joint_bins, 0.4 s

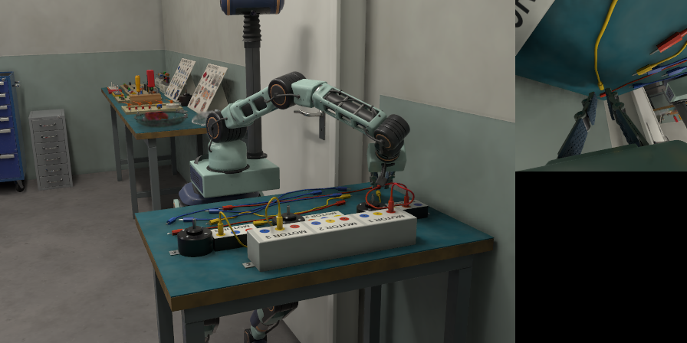R joints -17 61 13 49 25 102 47, 465 341 871, -67 31 -68, -39 -92 -4, 22. Torso joints 218. Base. Camera 1827 -480 1333, -92 30 -26, 32 95 -2

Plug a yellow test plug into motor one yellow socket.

132 137 131 136 137 124 130 40 128 128 128 128
